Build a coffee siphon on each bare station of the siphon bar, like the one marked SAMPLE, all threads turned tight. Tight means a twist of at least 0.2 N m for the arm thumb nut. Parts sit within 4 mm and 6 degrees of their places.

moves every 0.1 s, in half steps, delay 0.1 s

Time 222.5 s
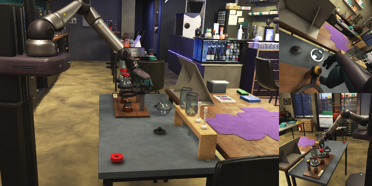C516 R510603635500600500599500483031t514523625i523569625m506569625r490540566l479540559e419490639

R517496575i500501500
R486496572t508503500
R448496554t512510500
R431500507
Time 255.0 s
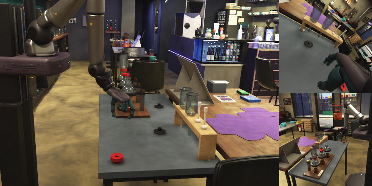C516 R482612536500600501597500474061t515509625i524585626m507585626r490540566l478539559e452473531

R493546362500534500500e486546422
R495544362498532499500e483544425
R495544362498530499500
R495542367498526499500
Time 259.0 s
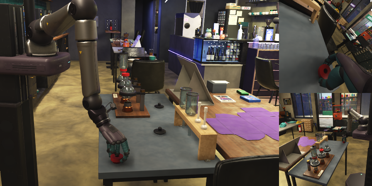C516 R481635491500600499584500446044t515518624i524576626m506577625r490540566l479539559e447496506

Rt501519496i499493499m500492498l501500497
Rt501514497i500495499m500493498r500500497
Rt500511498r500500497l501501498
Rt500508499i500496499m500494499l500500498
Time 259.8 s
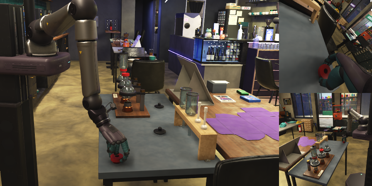C516 R481635491500600499584500446042t515519624i524576625m506577625r490540559l479540553e447496506

R497480501r500502500
R497458501500496500500t501508499i500497500m500495499r500501500
R499432502500492500500i500498500r500501499
R500414520500486500500t500506499m500496500
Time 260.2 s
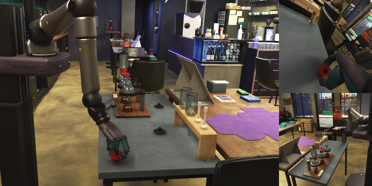C516 R481630491500600499585500447042t515519624i524576625m506577625r490542559l479541553e446491507

R500406550500482500500t500505500i500499500
R500414585500478500500t500504500r500500501l500500501
R501426612500474500500t500503500m500497499
R502440625500472500500i499500500m500498499r500499502l500500502
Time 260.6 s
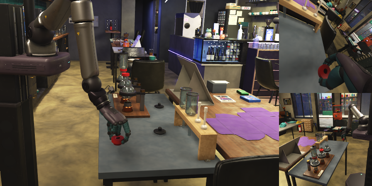C516 R481616502500600499591500458043t515518625i524576625m506577626r490542559l478541554e443477514

R501448632500470500500t500503499r500499503l501499502
R500454633500470500500t500502499i500501500l501499502
R502458634500468500500i501500500r500500502l500499502
R502460634500466500500t500506500i500498500m500496500l500500501
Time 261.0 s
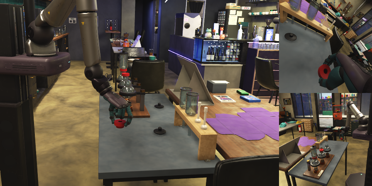C516 R482607523500600499597500474044t515518624i524577625m506577625r490541562l479539556e445469525

R502462634500464500500t500510499i500496500m500494499r499500499l500501499e504466561
R501462636502464501500t500511498r499500497l501501498e499466561
R500464635502464501500t500508499l501501498e500468565
R501464636502464501500t500505499i500498499m500496499r500501497l500501498
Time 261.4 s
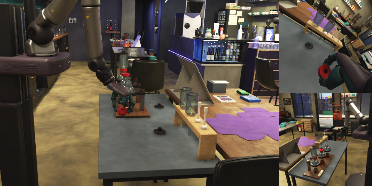C516 R483601546500600499600500494042t515520624i524576626m506577626r490541560l479540555e446463536

R500464633501464498500t500504500i500499500
R501462636501464498500t500503500m500497499r500501500
R500462633500464500500t500503500i500501500r500499502l501499502
R502462634500464500500t500502500m500498500r500499503
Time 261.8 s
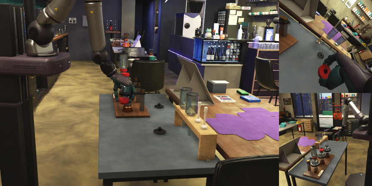C516 R483595568501600499599499515043t515518625i524576626m506577625r490542559l478541554e445457549

R500462633500464500500r500499503l501499503
R502462634500466500500
R502462634502466501500m500498499r500500502
R502462634502468501500l500500501
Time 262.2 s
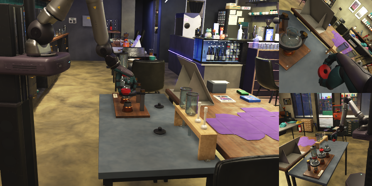C516 R484589591501600499594500534044t515518625i524577625m506577626r490541563l479540557e442453562

R500464633502470501500t500502499
R502464634501472498500t500503499
R500466635501472498500t500504499i500499500m500497499
R500470633500476500500t501508499i499497500m500496499r500500499l500500499
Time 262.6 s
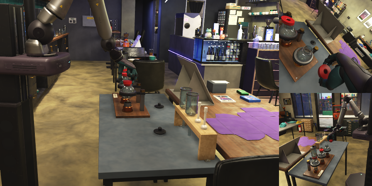C516 R485584613501600499587500550043t515518624i524577625m506577625r490541563l479540557e438451574

R501474627500478500500t501509499i499496500m500494499r500500497l500500498
R501484612500484500500
R500496585501490498500t500507499i500498499m500495499r500500497l501501498
R498506554t500505499m500496499r500500497l501501498
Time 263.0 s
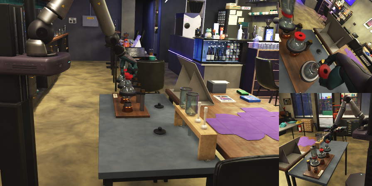C516 R485581633501600499581500559042t515519624i524576625m506577625r490541560l478540555e435451586

R499506528t500504500i500499500m500497500r500501498
R500504511t500503500i500500501r500501500
Rm500497499r500500501l500500501
Rr500500502l500499501
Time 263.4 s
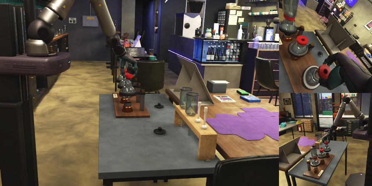C516 R485582637501600499581500559043t515518625i524576626m506577626r490542559l479541554e435452590

Ri500500499m500498499l500499502
Rt499502500r500500502
Rr500499502l500500502
Rt500503499
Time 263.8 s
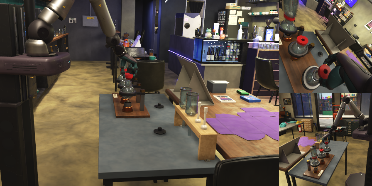C516 R485582637501600499581500559044t515518625i524576625m506577625r490541562l478540556e435452590

Rt500506499i500498500m500497499l501500500
Rt500507499m500496499r500501499l501500499
Rt500508499i500497500m500495499r500501498l500501498
Rr500500497l500500498
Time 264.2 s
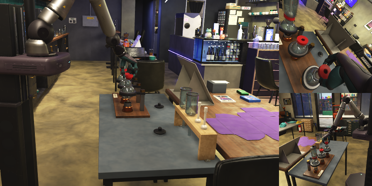C516 R485582637501600499581500559042t515519624i524576625m506577625r490541561l479540556e435452590

Rt501507499i499498500r499500497l500500498
Rt501506499i499499500m500496499r499501498l500500498
R497498497t501505500
Rt500504500i500499500m500497500l501500500
